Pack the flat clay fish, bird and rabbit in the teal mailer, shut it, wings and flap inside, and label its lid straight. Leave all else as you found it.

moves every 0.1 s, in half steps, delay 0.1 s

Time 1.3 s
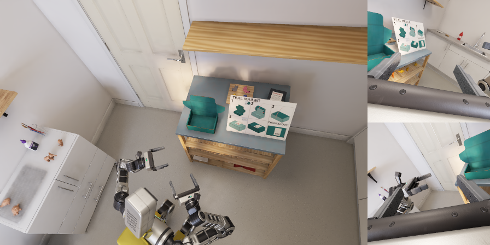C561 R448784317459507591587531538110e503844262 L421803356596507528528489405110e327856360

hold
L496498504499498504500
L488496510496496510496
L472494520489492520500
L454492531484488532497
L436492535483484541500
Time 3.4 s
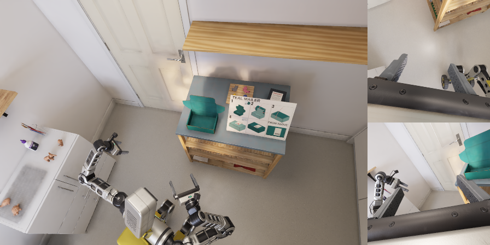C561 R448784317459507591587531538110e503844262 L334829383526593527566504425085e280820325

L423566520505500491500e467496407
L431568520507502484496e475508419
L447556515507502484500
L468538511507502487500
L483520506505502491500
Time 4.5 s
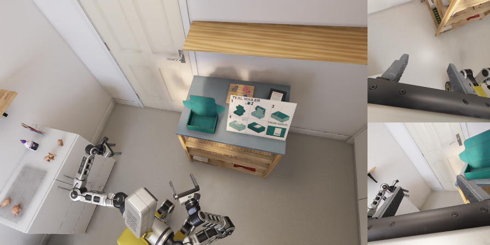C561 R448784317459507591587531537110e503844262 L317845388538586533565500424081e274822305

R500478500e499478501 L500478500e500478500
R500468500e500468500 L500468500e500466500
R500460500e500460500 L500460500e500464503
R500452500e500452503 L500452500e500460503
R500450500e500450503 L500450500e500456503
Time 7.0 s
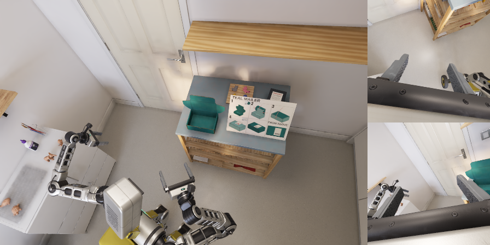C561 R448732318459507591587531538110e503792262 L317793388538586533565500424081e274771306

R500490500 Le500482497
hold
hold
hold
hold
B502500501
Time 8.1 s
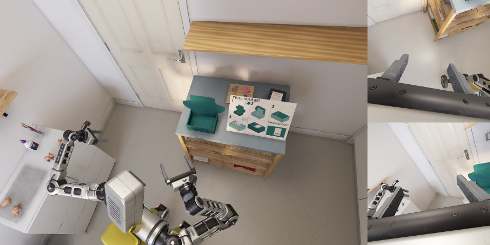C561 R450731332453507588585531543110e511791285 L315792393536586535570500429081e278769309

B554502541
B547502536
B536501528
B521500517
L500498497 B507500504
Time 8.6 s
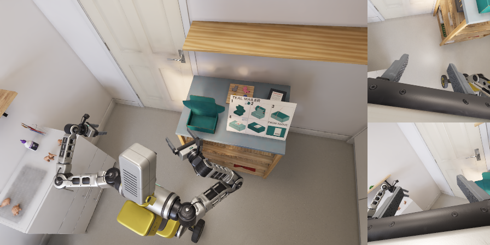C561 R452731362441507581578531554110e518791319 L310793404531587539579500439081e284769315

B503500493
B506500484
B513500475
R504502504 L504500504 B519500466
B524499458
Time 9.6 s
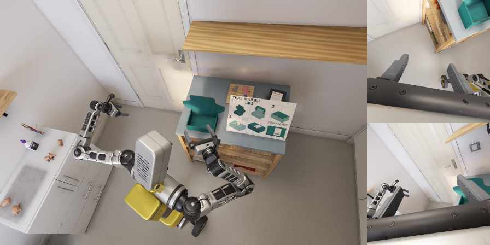C561 R481731364465507593590531532110e535791304 L355792443540586530560500420081e310769368

B542497424
B543496421
B543496420
L501498499 B543497419
B543497420
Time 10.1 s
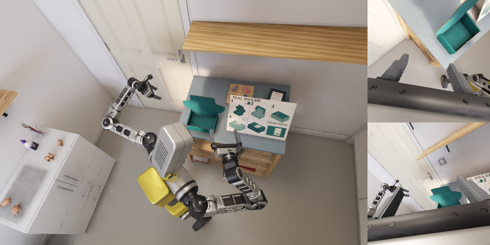C561 R514731358494507600595531504110e547791284 L417792470547587517534500406081e352769413

B543497421
B541497424
B539497428
B536498433
B534498438
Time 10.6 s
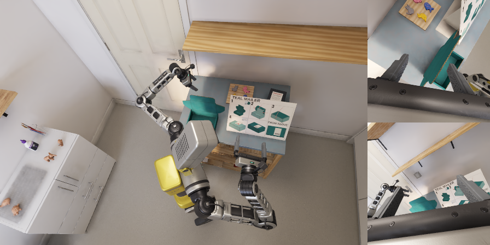C561 R542731343522507597592531477110e552791263 L481792478550587503506500400081e401769441

L497500500 B530498444
B526499451
L497498500 B522500459
B518500468
L499500501 B513499477
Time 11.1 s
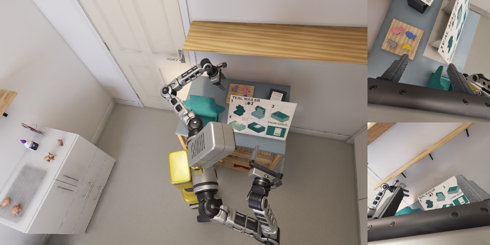C561 R558731329540507591586531460110e553791250 L523792473550587493487500401081e435769451

R499500501 B508500485
L494498500
hold
hold
hold
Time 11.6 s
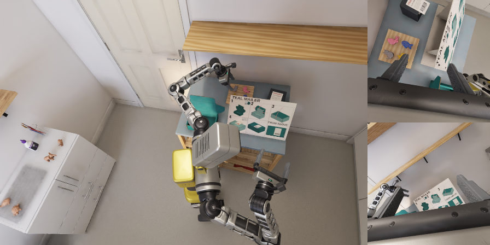C561 R560731326544507590585531457110e553791248 L530792472549586491483500401081e440769452

hold
hold
hold
L502512507501504499500
L506526517503508497500
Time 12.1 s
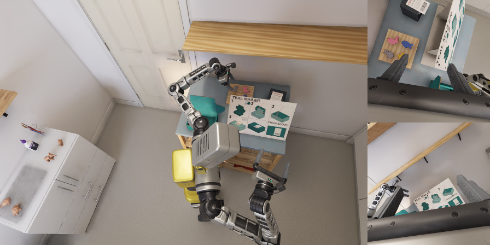C561 R560731326544507590585531456110e553791248 L531793472550586491482501402081e440769452

L511548529504514496500
L514568541506520497500
L515582548507522498500
L515586548508524500500
L512588548511524503500
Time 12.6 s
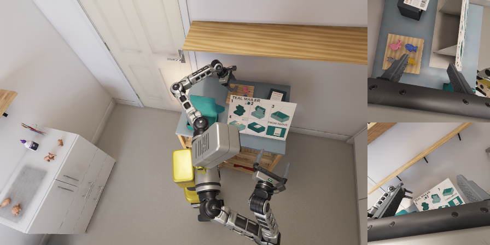C561 R560731326544507590585531456110e553791248 L534809482550586487466505406081e443771454

L508588546511524505500e537514519
L507590545510522507500
L505590544509520508500
L501592542506518511500
L498592540503516514500
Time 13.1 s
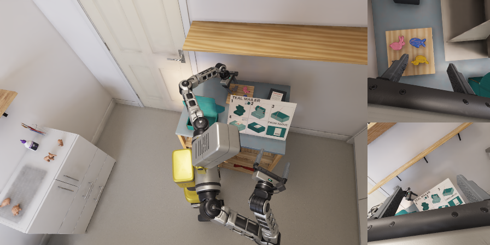C561 R560731326544507590585531456110e553791248 L536836495540590484445510417081e458773460

L494590536499512516500
L492584528496508516500
L491562519497506511500
L492538512497504506500
L494518506
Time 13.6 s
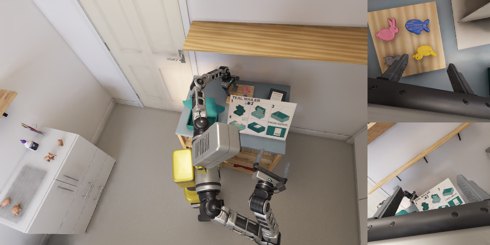C561 R560731326544507590585531456110e553791248 L534856502528593478438501422081e475776463

hold
hold
hold
L506512497500500503500
L513526493
L522546488
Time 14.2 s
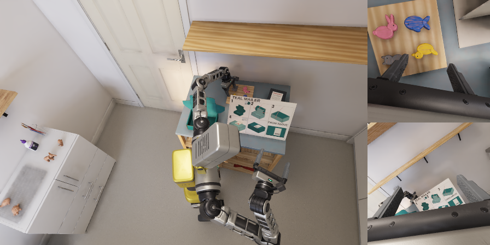C561 R560731326544507590585531456110e553791248 L535858501527594478438500422081e479777463

L528560485
L521560487
L513550493
L506532497
L503518497
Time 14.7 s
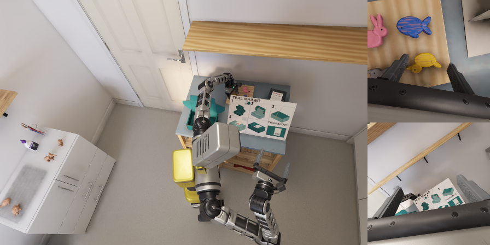C561 R560731326544507590585531456110e553791248 L540872498527594478438500422081e488782462

hold
L500502500
hold
L500500500500500500468
L500500500
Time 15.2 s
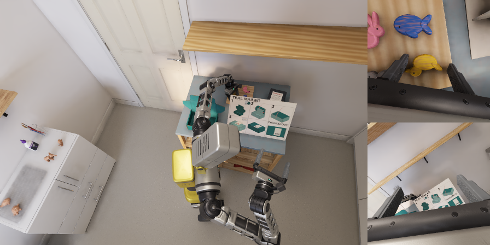C561 R560731326544507590585531456110e553791248 L540874498527594478438500422078e489783462

hold
hold
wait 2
L500490500
L500476500
L500456500
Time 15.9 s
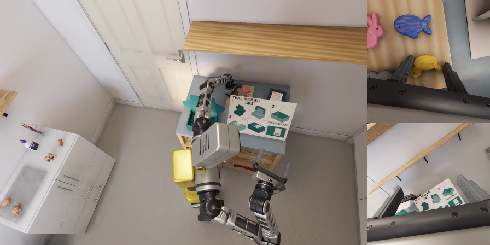C561 R560731326544507590585531456110e553791248 L540872498527594478438500422061e487781462

L501440499
L504426493499500499500
L511418486497498497500
L518412476494494494500
L523408467493494490500
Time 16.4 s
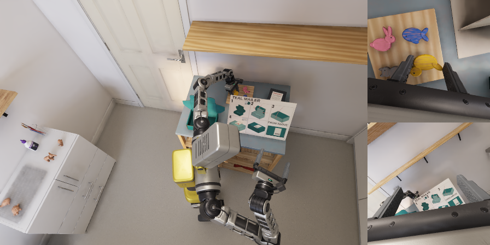C561 R560731326544507590585531456110e553791248 L542854496529593478439500421061e475775463

L526408464493494490500
L527408463493494490500e466502495
Re500500500 L529408461493494490500e473506496
L527408463491492489500
L527412465491492489500
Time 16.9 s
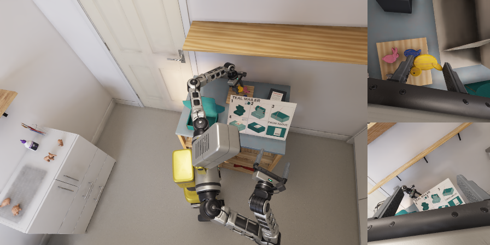C561 R560731326544507590585531457110e553791248 L549828486539588474444501417061e466775462

L523420467494494492500
L518438476496496493500
L511462486496498496500
L507482493
L503494497
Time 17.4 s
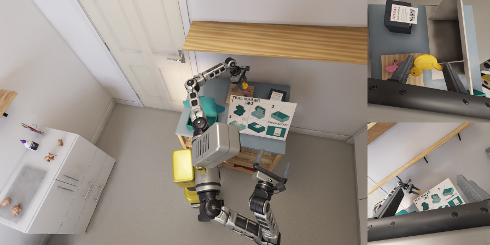C561 R560731326544507590585531456110e553791248 L554811480546584472448500415061e465775462

hold
hold
B496500504
B486500514
B472499527
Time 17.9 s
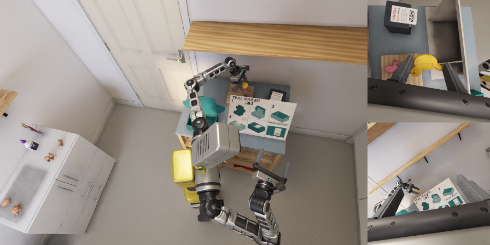C561 R559731327542507590585531458110e552791249 L550811481546585473449500414061e461775462

L492498503 B459498540
R493498502 B449498550
B443498556
B441497558
B443497556
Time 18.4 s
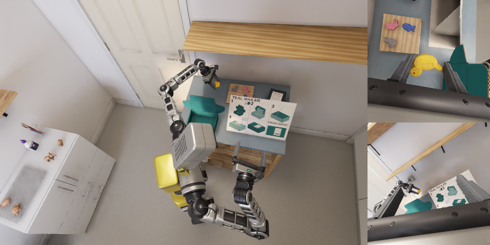C561 R530731340524507597592531475110e539791261 L492811489551584482467500406061e409775453

B449497550
B460498540
B473499528
R506502500 B487500514
R506502500 L508502500
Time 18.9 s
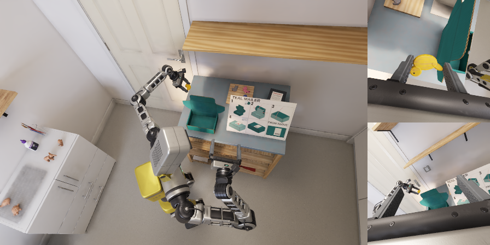C561 R508731344511507599594531487110e528791268 L451811487553584489479500402061e374775441

hold
hold
hold
hold
hold
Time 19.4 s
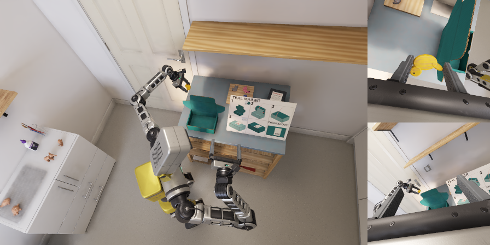C561 R510731344511507599594531487110e529791268 L453811487552584489479500402061e375775441

L500500500
hold
hold
L501488490501500499500
L502476477500498497500
L505456460500498494500
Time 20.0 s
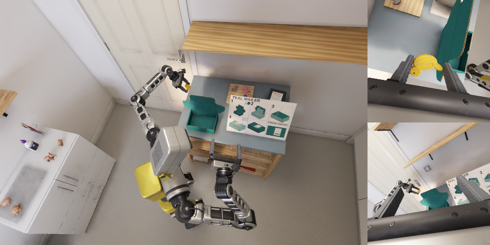C561 R510731344511507599594531487110e528791268 L453809485553584489480500402061e373775440

L510442443501496493500
L518442429500492494500
L525454419497490497500
L533478416493488502500
L540504417492486506500e504502501
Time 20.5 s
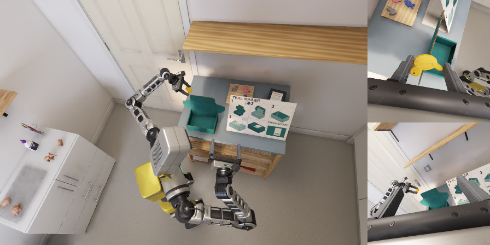C561 R509731344511507599594531487110e528791268 L458796465557582493488500401061e368775436

L545532424492484509500
L545554435490484510500
L538572448492488512500
L534582461496490510500
L529590470500494508500
